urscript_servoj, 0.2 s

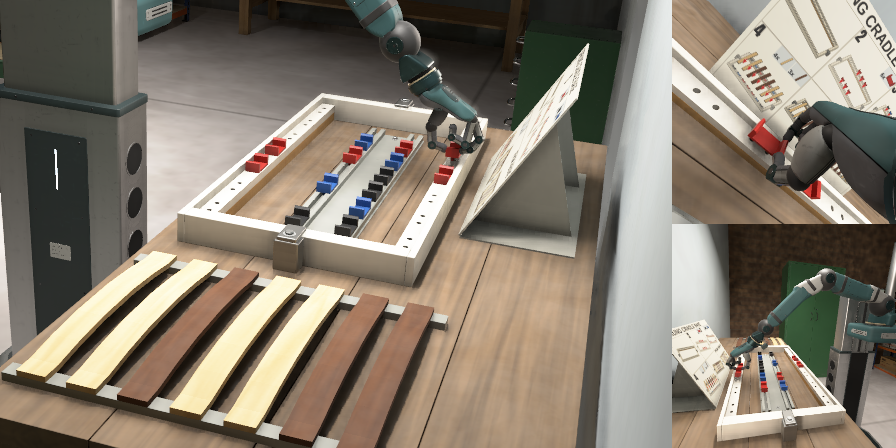R joints 91 67 69 4 -3, 54 -719 59, -4 -4 -100, 2 -100 4, 12, tips 18 28 107, 18 64 108, 7 45 63. Torso joints 716. Base. Camera -1655 -959 649, 88 24 -40, 29 -95 7
servoj([1.5969, 1.1758, 1.2124, 0.0659, -0.0564])
rq_move(224)
set_thumb([0.018, 0.028, 0.107])
set_index([0.018, 0.064, 0.108])
set_middle([0.007, 0.045, 0.063])
set_torso([0.716])
set_base([0.000, 0.000, 0.0000])

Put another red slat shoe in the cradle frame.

servoj([1.5968, 1.1941, 1.2037, 0.0516, -0.0658])
rq_move(255)
set_thumb([0.018, 0.034, 0.104])
set_index([0.019, 0.056, 0.105])
